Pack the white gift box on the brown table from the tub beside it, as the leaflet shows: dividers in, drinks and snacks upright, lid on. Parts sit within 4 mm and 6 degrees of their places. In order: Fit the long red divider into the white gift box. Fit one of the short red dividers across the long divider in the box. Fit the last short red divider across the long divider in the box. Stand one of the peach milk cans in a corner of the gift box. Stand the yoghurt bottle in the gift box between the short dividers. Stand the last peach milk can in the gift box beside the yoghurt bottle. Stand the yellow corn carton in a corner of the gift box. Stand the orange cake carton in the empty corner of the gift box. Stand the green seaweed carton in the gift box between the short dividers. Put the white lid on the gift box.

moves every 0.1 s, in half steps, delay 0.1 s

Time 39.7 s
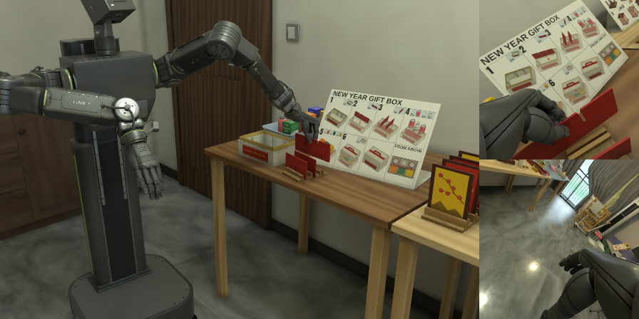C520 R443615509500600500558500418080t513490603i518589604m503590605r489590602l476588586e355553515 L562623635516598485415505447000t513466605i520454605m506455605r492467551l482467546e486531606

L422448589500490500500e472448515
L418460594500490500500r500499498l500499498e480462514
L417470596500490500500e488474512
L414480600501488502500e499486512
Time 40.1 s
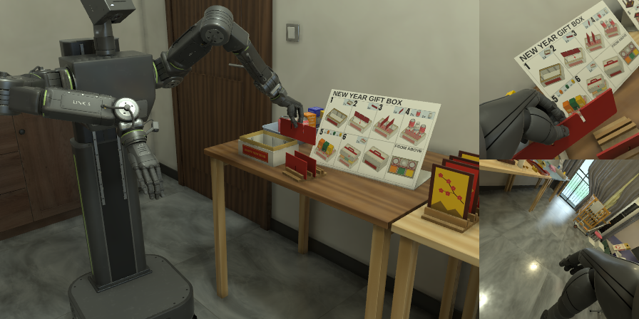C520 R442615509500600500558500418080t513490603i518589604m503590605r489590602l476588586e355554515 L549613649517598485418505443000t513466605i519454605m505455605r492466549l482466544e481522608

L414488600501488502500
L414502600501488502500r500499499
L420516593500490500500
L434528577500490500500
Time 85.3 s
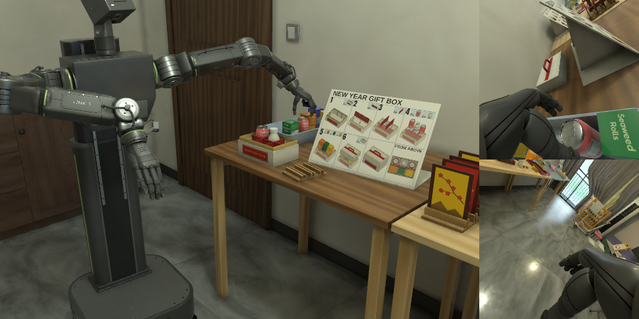C520 R443615509500600500558500418080t513490603i518589604m503590605r489590602l476588586e355554515 L567625724500600500406500533061t512498605i520424606m505424606r491466556l482467550e505553680

L496548502t500499500i500501500m500503500
L496532502t500497500i500503500m500505500
L498516501i500504500
Lt500497500m500505500
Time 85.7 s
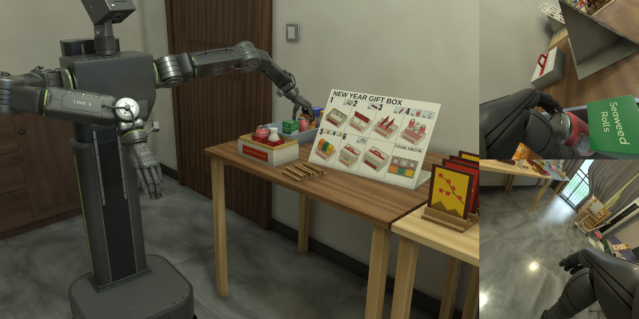C520 R443615509500600500558500418080t513490603i518589604m503590605r489590602l476588586e355554515 L566633724500600500405500533057t512496605i520426606m505427606r491466556l482467550e504557683

Lt500497500i500504500m500505500
Lm500505500
Lt500500499i500504500m501505500
Lt500502500i500504500m501501500
Li500504500
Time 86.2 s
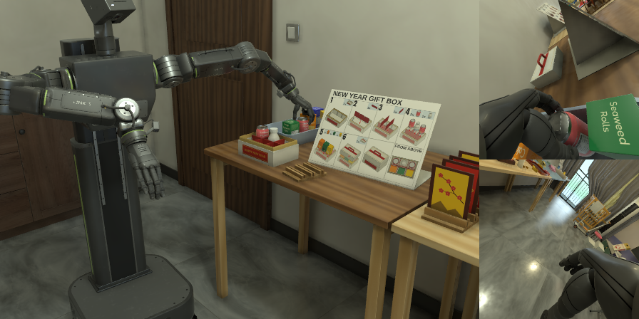C520 R443615509500600500558500418080t513490603i518589604m503590605r489590602l476588586e355554515 L567633724500600500405500533051t512495605i520431606m505433606r491466556l482467550e504557683

Li500505499
Li500505500
Lt500497500i500502500m500503499
Lt501489500i499503500m499506499r500500498l501500499
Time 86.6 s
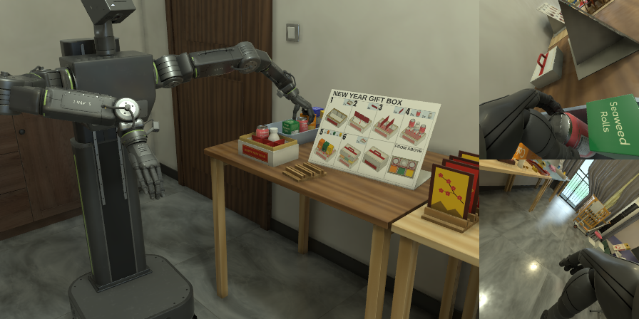C520 R443615509500600500558500418080t513490603i518589604m503590605r489590602l476588586e355554515 L567633724500600500405500533051t512497605i520435605m506433606r491466556l482467550e504557683

L496494500t501483499i499507499m499508498l501500498
L496488500t501483499i499508498r500500497
L497468499t501483499i499510498m500509498l501500498
L497446499t501483499m500510498r500500498l501500498
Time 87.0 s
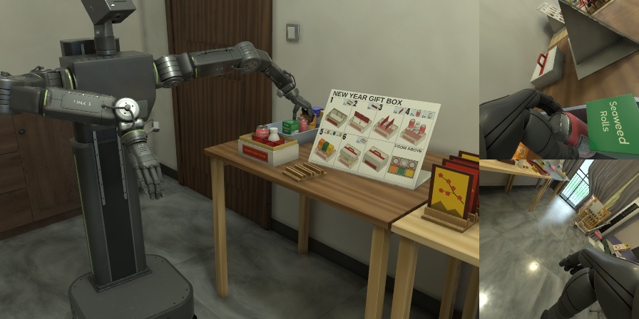C520 R443615509500600500558500418080t513490603i518589604m503590605r489590602l476588586e355554515 L566633724500600500405500533047t513494605i520435605m505435605r491466554l482467548e504557683

L497414499r500500498
L495392498m500509498r500500498l500500498
L493378490500496500500r500500498l500500498
L487382477500494500500t500482499r500500498e500432447
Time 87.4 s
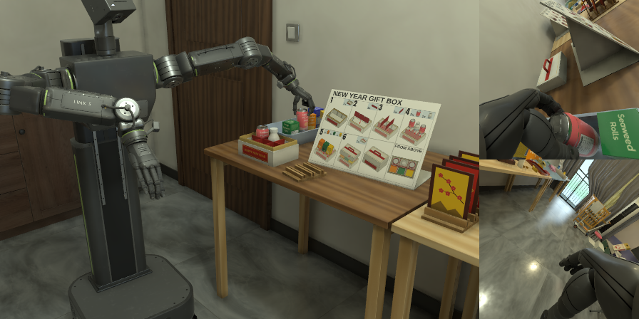C520 R443615509500600500558500418080t513490603i518589604m503590605r489590602l476588586e355554515 L567621724500600500406500533047t513495605i520436605m505436605r492467551l483467546e505551678

L474396450500490500500e495414427
L461414426500488500500r500499498l500499499e488406404
L451434404500486500500
L447452390501486502500
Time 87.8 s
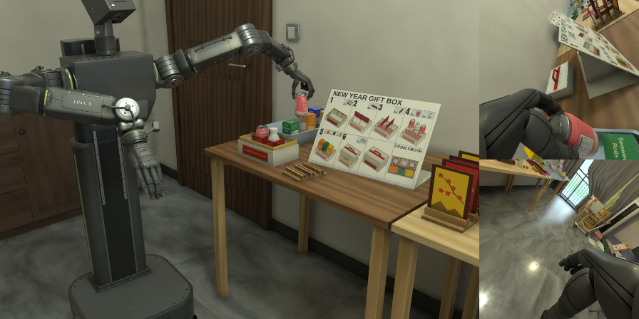C520 R443615509500600500558500418080t513490603i518589604m503590605r489590602l476588586e355554515 L564603717501600500404501528047t512495605i520436605m505436605r492467549l482467544e504537666

L444470385499486503500
L443484383499488503500
L443494383499488503500
L443504383499488503500
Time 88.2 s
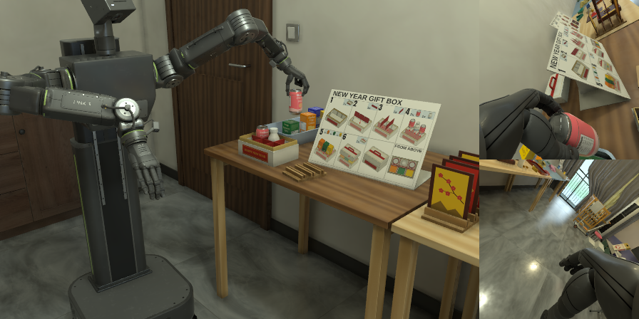C520 R443615509500600500558500418080t513490603i518589604m503590605r489590602l476588586e355554515 L555596698501600500402501519047t512495605i520436605m505436605r492466548l482466544e500525645

L443516383499486503500
L445528391499486503500
L454538411499488503500t499482498r500499499l500499499
L467540438501492502500
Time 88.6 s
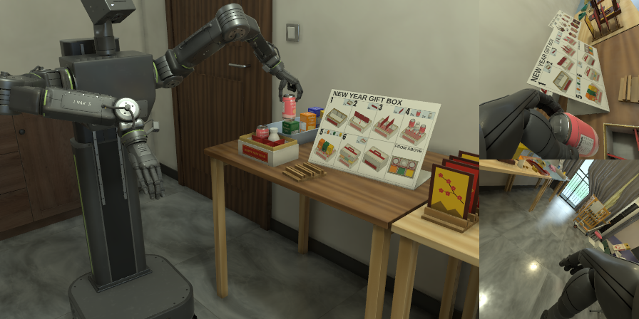C520 R443615509500600500558500418080t513490603i518589604m503590605r489590602l476588586e355554515 L546598678501600500401501511047t512495605i520436605m505436605r492466548l482466544e492521626

L480528467
hold
L495502498498500501500
hold
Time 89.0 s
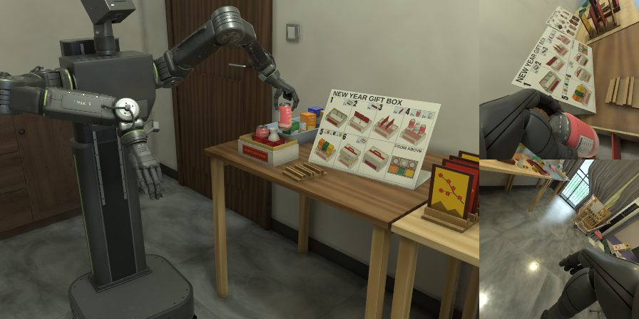C520 R443615509500600500558500418080t513490603i518589604m503590605r489590602l476588586e355554515 L543604670500600501400500507047t511495604i520436605m505435605r492465547l482465543e490523618

hold
L500514496t502482499r500499499
L501532493
L499554494499500498500
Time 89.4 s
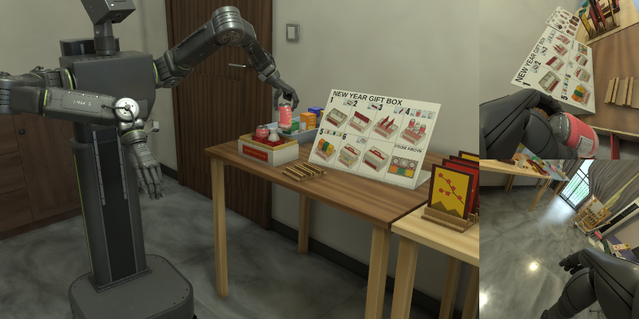C520 R443615509500600500558500418080t513490603i518589604m503590605r489590602l476588586e355554515 L543605670500600500400500508047t511495604i520436605m505435605r492465547l482465543e490523619

L498568496
L497580499
L496586502
L496582502
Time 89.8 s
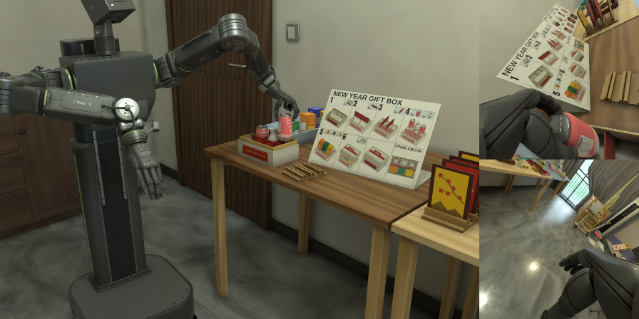C520 R443615509500600500558500418080t513490603i518589604m503590605r489590602l476588586e355554515 L543616668501600500400501508047t512495605i520436605m505436605r492464547l482465543e495530619

L496574502
L496556502
L496540500t501486499i499507499m500507498
L496522500t500495500i500502500m500502500
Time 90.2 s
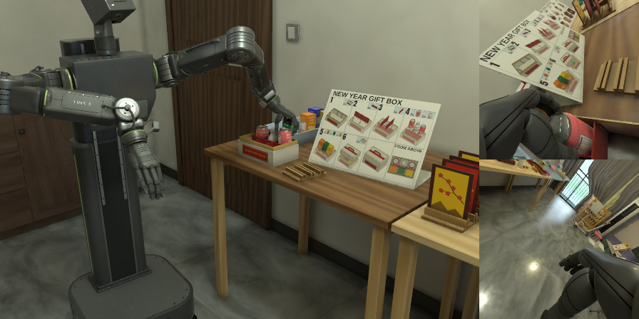C520 R443615509500600500558500418080t513490603i518589604m503590605r489590602l476588586e355554515 L543630669501600500400501508047t512495605i520436605m505436605r492464547l482465543e500539621

L497510499t500501500i500499500m500499500
Lt500501500i500499500m500499500
Lt500502500i500498500m500498500
Lt500502500i500498500m500498500
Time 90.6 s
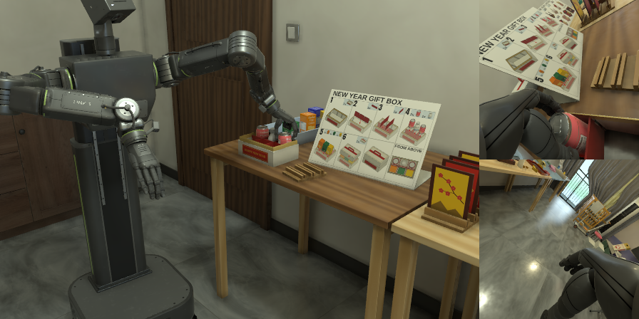C520 R443615509500600500558500418080t513490603i518589604m503590605r489590602l476588586e355554515 L543633668501600500400501508050t512497604i520434605m505434606r492464547l482465543e501542621

Lt500505500i500493500m500493500r500501501l500500501
Lt500503500i500491500m500491500l501502502
Lt501500500r500500504l500502504
Lt501496500i500505500m500505500r500501508l500502506
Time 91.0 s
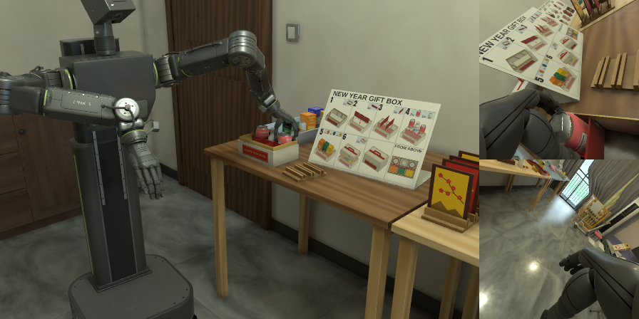C520 R443615509500600500558500418080t513490603i518589604m503590605r489590602l476588586e355554515 L543633669501600500400501508061t512501604i520428605m505428606r492465548l482466544e501542621

L494496501t501495500i500505500m500505500
L492494502t500495500m500505500
Lt500495500i500505500m500506500
Lt500495500
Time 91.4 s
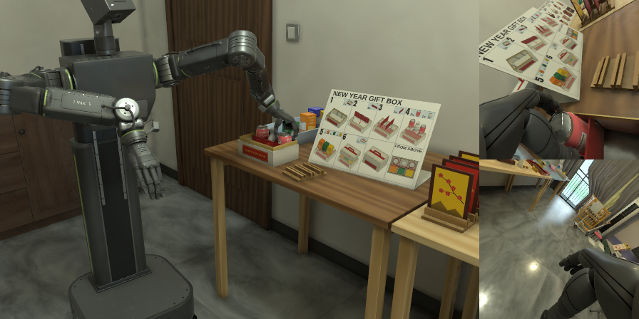C520 R443615509500600500558500418080t513490603i518589604m503590605r489590602l476588586e355554515 L543633669501600500400501508053t513496604i520430605m505430606r492466555l482468549e501541621

Lt500495500i500505500m500506499
Lt500495500i499501500m500502499
Lt500488499i499504499m500504498r500500498l501499499
Lt501482499i499507499m500507498l501499498
L496496502i499508499m500508498r500500497
L496492502t501482498i499510499m500510498l501500498
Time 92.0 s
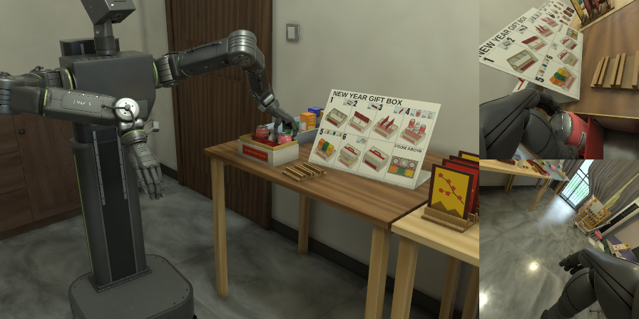C520 R443615509500600500558500418080t513490603i518589604m503590605r489590602l476588586e355554515 L542632669501600500400501508047t512493604i520433605m505433605r492466554l482467549e501541621

L499492507r500500498l500500498
L501494511r500500498
hold
L500498504r500500498l500500498
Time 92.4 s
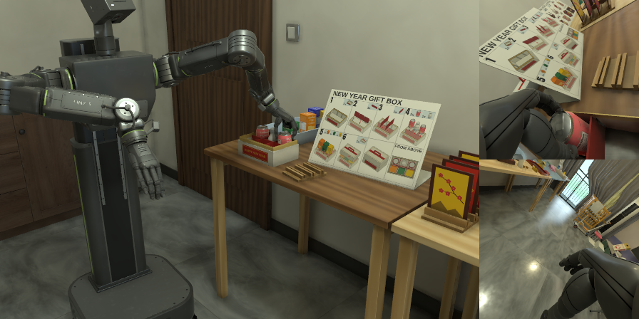C520 R443615509500600500558500418080t513490603i518589604m503590605r489590602l476588586e355554515 L542632670501600500400501508046t513493605i520433605m505434605r492466552l482467546e501541621

L498500501
L498502501t501487499i499506499m500507499
L496502502501500497500t500496500i500502500m500502500r500500501l500500501
Lt500501500i500499500m500499500
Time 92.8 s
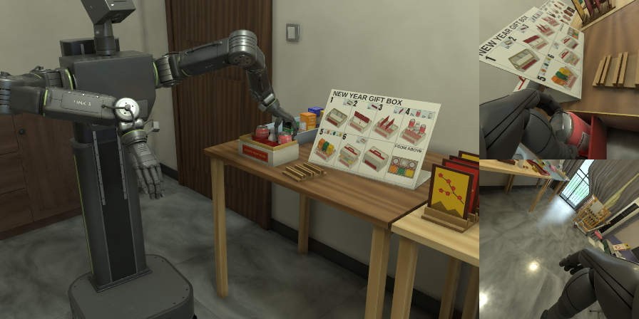C520 R443615509500600500558500418080t513490603i518589604m503590605r489590602l476588586e355554515 L543632670501600500400501508047t513493605i520433605m505434605r492466550l482467544e501541622

Lt500501500i500499500m500499500
L498500501500500500500t500502500i500498500m500498500
Lt500502500i500498500m500498500
L498500501t500506500i500492500m500492500r500500501l500500501
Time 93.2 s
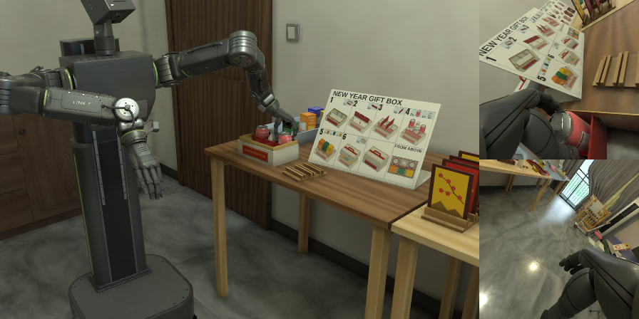C520 R443615509500600500558500418080t513490603i518589604m503590605r489590602l476588586e355554515 L543632670502600500400502508050t512494605i520431605m505432606r492466551l482467546e501542622

Lt500504500i500493500r500500502l500501502
Lt500501500r500500503
L498496501i500499500l501501502
L498482501
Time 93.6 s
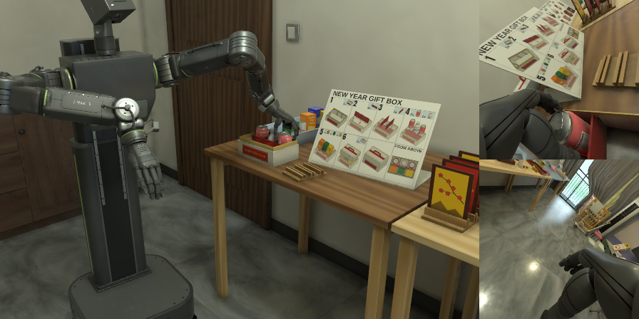C520 R443615509500600500558500418080t513490603i518589604m503590605r489590602l476588586e355554515 L543633670501600500400501508062t512499605i520424605m505424606r492466553l482468547e501542622

L498462501r499500502l500500501
L496434500l500500501
L496412500r500500501
L496398500
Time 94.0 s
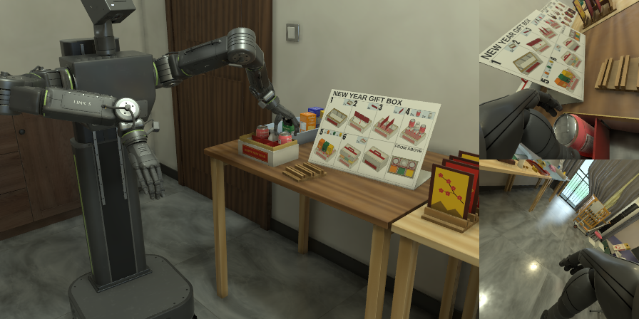C520 R443615509500600500558500418080t513490603i518589604m503590605r489590602l476588586e355554515 L543628670501600500400501508061t512498605i520424605m505424606r491466555l482468549e500538621

L498396501l500499501e457430489
L498410501e462440494
L498428501
L498456501
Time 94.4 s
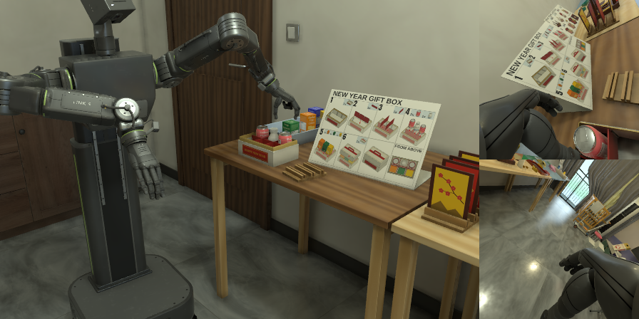C520 R443615509500600500558500418080t513490603i518589604m503590605r489590602l476588586e355554515 L543611670502600500400502508061t512498605i520424605m505424606r492466555l482467550e493527619

L498478501
hold
hold
hold
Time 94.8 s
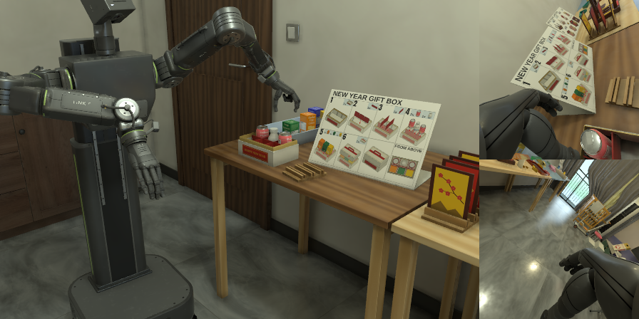C520 R443615509500600500558500418080t513490603i518589604m503590605r489590602l476588586e355554515 L543605670501600500400501508061t512498605i520424605m505424606r492466555l482467550e491523619

B499501500
B493504498
B484509496
B474515493
B465520492
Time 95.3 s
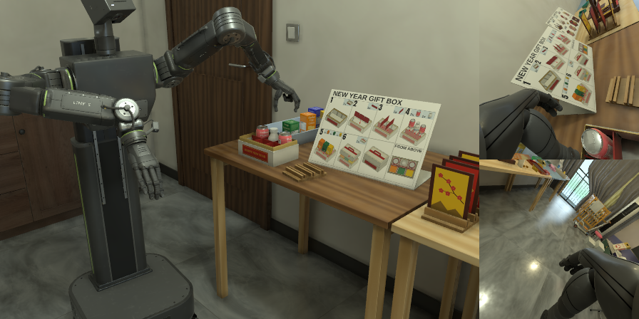C520 R442615511500600501557501418080t513490603i518589604m503590605r489590602l476588586e354553518 L543605672501600500400501508061t512498605i520424605m505424606r492466555l482467550e490523622

B457525490
B451528488
B446532486
B442534485
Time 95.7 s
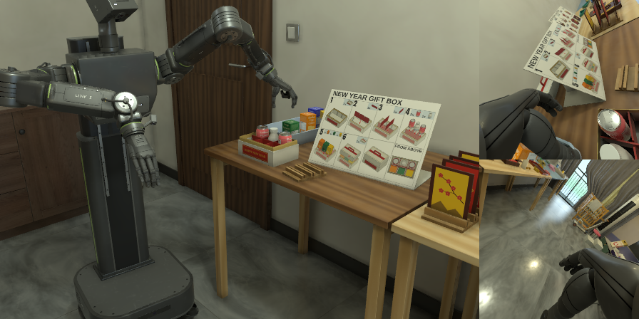C520 R436615530500600500555500416080t513490603i518589604m503590605r489590602l476588586e349553539 L542605688502600500401502511061t512498605i520424605m505424606r492466555l482467550e488523639

B440535485
B441534485
L498498501 B442534486
B445533486
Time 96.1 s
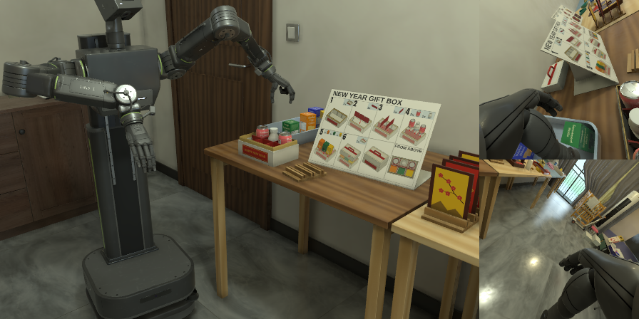C520 R429614557500600500551500414080t513490603i518589604m503590605r489590602l476588586e343553569 L541605709501600500401501515061t512498605i520424605m505424606r492466555l482467550e486523662

B449530487
B455526489
B462522491
B471517493
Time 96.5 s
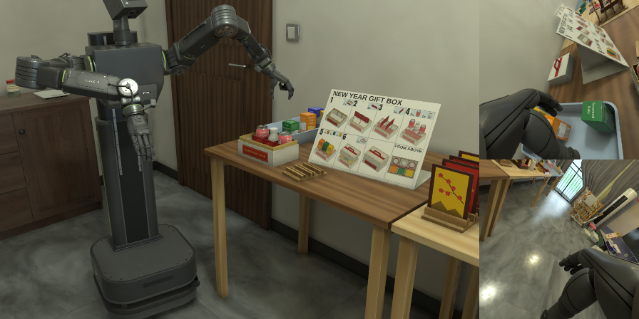C520 R425614580500600500548500412080t513490603i518589604m503590605r489590602l476588586e339554595 L542605728501600500402501519061t512498605i520424605m505424606r492466555l482467550e485524683

B480511495
B490506498
B494504495
B491510485
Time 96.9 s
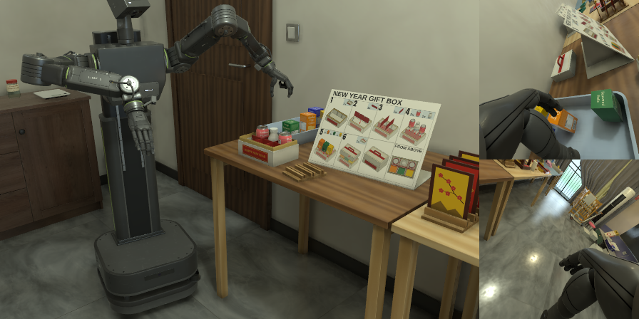C520 R423614590500600500546500411080t513490603i518589604m503590605r489590602l476588586e337554607 L543605737501600500402501521061t512498605i520424605m505424606r492466555l482467550e484523692

B482520469
B473531455
B465538444
B461544436
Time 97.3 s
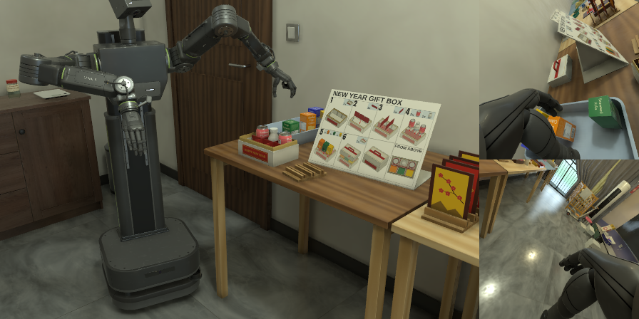C520 R415615595500600501539501408080t513490603i518589604m503590605r489590602l476588586e331553620 L546605731502600500404502528061t512498605i520424605m505424606r492466555l482467550e485523693

B459548431
B459549430
B460546433
B464540440
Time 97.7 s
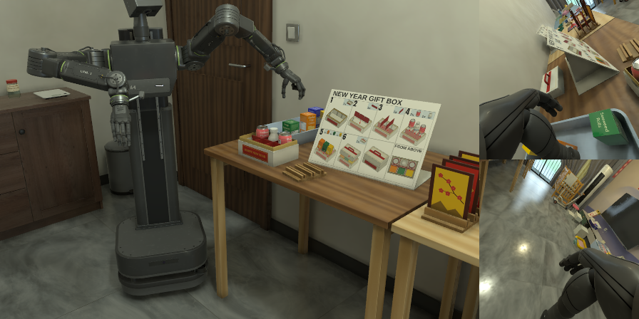C520 R400615615500600500521500402080t513490603i518589604m503590605r489590602l476588586e323554654 L556605723501600499411502546061t512498605i520424605m505424606r492466555l482467550e488523697

B470533450
B478525463
B487515478
hold
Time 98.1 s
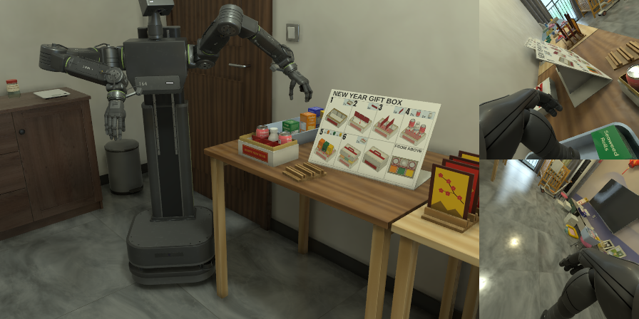C520 R391614631500600500506500400080t513490603i518589604m503590605r489590602l476588586e320554682 L561605715501600499419501559061t512498605i520424605m505424606r492466555l482467550e490524698

hold
hold
hold
hold
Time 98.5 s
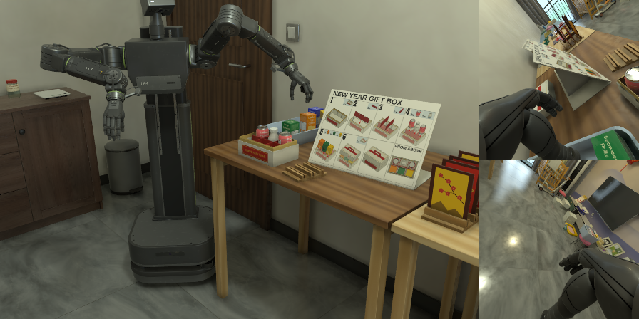C520 R390615631500600500504500400080t513490603i518589604m503590605r489590602l476588586e320554684 L561605713501600499420501560061t512498605i520424605m505424606r492466555l482467550e490523698

hold
hold
hold
L501472506500494500500
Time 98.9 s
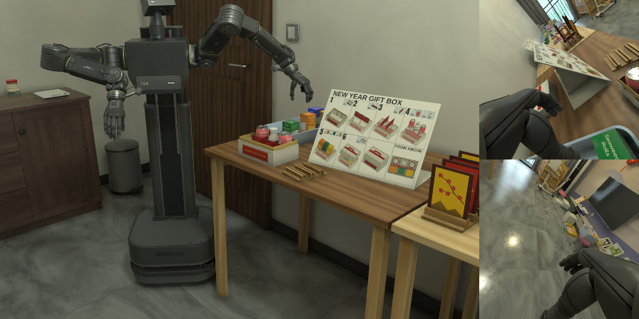C520 R391614632500600500504500400080t513490603i518589604m503590605r489590602l476588586e320554684 L562605714501600499420501560061t512498605i520424605m505424606r492466555l482467550e490523699

L509450514500484500500
L526444532500470500500
L543456550500460500500
L563480568500454500500
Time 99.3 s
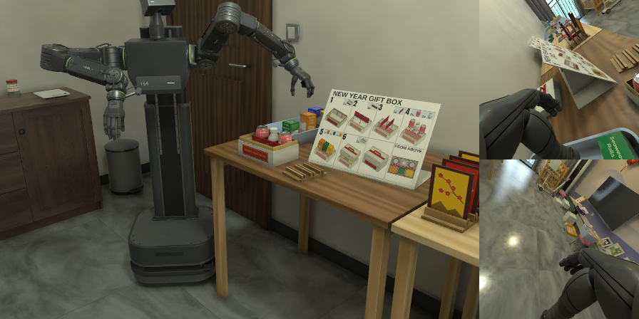C520 R390615632500600500504500400080t513490603i518589604m503590605r489590602l476588586e320554684 L563599715501600499416501554061t512498605i520424605m505424606r492466555l482467550e488521699

L575502580500452500500
L583524587500452500500
L584538591500450500500
L585550593502450499500
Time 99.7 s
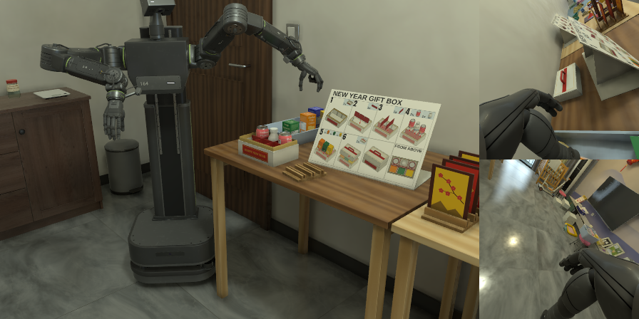C520 R390615632500600500504500400080t513490603i518589604m503590605r489590602l476588586e320554684 L575598728500600499404501529061t512498605i520424605m505424606r492466555l482467550e497523703

L585560593502450499500
L582570590502452499500
L577576585500452500500
L561574569499458498500
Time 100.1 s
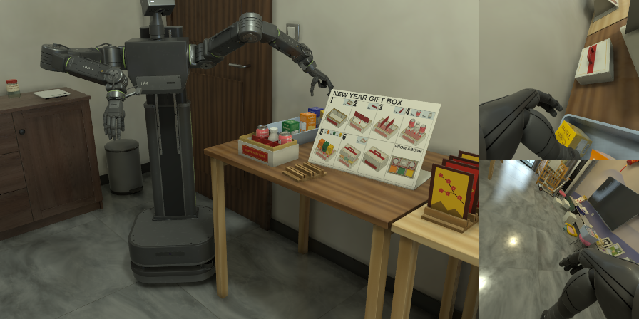C520 R390615632500600500504500400080t513490603i518589604m503590605r489590602l476588586e320554684 L590608743499600500400499500061t512498605i520424605m505424606r492466555l482467550e511533709

L543564550501466497500
L522540529501480497500
L509518514
hold
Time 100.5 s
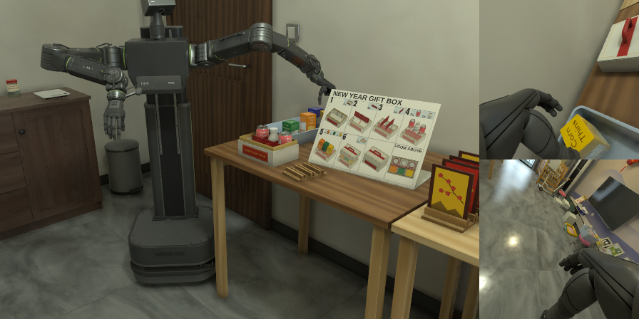C520 R391615632500600500504500400080t513490603i518589604m503590605r489590602l476588586e320554684 L599619753500600500402500478061t512498605i520424605m505424606r492466555l482467550e520542714

hold
hold
R499498503 L499522503
L498544501
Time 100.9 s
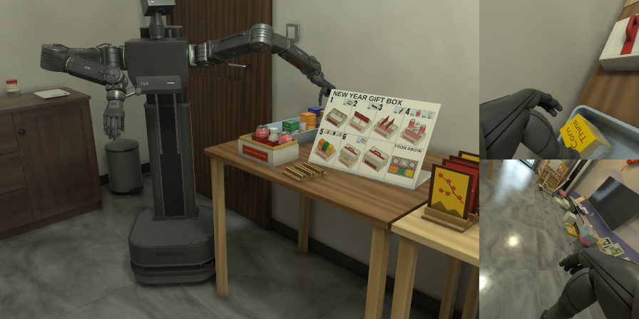C520 R390615632500600500504500400080t513490603i518589604m503590605r489590602l476588586e320554684 L599620753500600500403500477061t512498605i520424605m505424606r492466555l482467550e521542715

L498556501
L498550501t500498500i500502500m500502500
L497532504t500495500i500504500m500505500
L498516501i500504500
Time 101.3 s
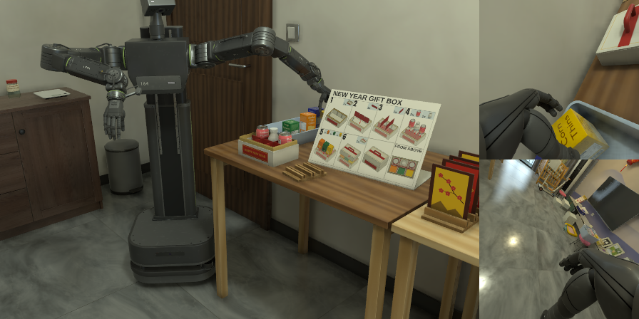C520 R391615632500600500504500400080t513490603i518589604m503590605r489590602l476588586e320554684 L599628753500600500403500478061t512498605i520424605m505424606r492466555l482467550e523546716

Lt500496500i500504500m500505500
Lt500496500i500505500m500505500
Lt500496500m500505500
Lt500501500i500505500m501500500
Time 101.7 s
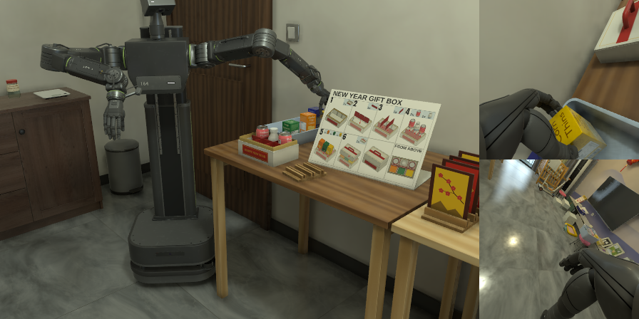C520 R390615632500600500504500400080t513490603i518589604m503590605r489590602l476588586e320554684 L599630753500600500403500478050t513493605i520430605m505431606r492466555l482467550e523547716

Lt500497500i500501500m500502499
Lt500492500i499502500m500504499r500500499l500500498
Lt501487499i499503499m500506498r500500497
Lm500505499l501500498
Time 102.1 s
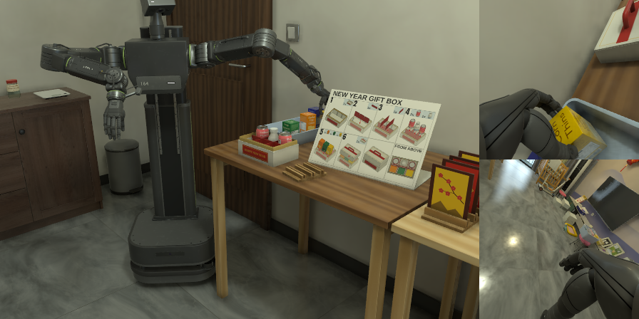C520 R390615632500600500504500400080t513490603i518589604m503590605r489590602l476588586e320554684 L599630753500600500403500478049t512492605i520431606m505431605r492466555l482467549e523547716

Li500505500m500506499l501500498
Li500506500r500500498
L497494504t500490499m500507499r500500498l500500498
L497486504r500500498l500500498
L496466502
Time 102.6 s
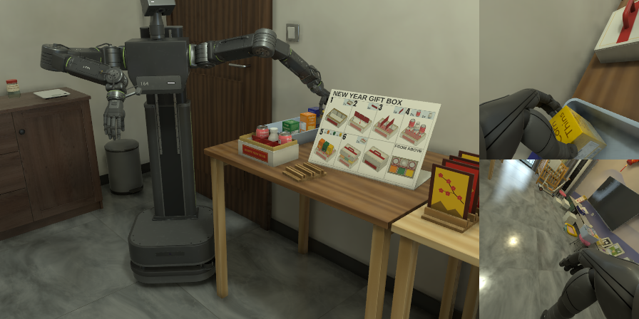C520 R391615632500600500504500400080t513490603i518589604m503590605r489590602l476588586e320554684 L599630753500600500403500478047t513491604i520431605m505432605r492466551l482467546e523547716

L498442501t500489499m500506499r500500498l500500498
L498410501
L496388500
L486388489500512500500r499499498l500499499
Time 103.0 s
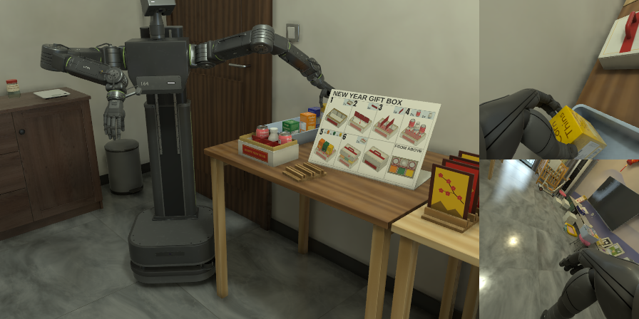C520 R391615632500600500504500400080t513490603i518589604m503590605r489590602l476588586e320554684 L599620753500600500403500478047t513492604i520432605m505432605r492466549l482467544e521543715

L473404471500524500500
L454428444500536500500
L438446419500542500500
L423460401500544500500
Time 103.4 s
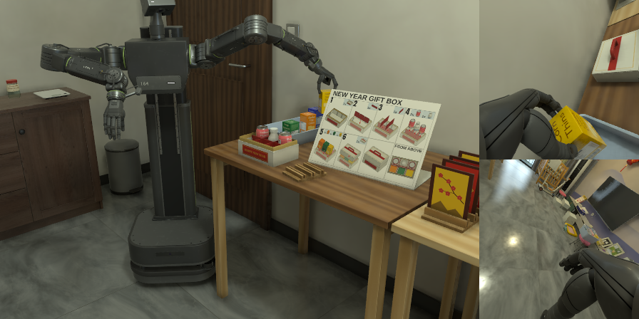C520 R391615632500600500504500400080t513490603i518589604m503590605r489590602l476588586e320554684 L594604747500600500400500492047t513492604i520432605m505432605r491465547l482466543e514534711

L417470393498542501500
L413480390499540503500
L413486390499538503500e414468463
L413490390501536502500
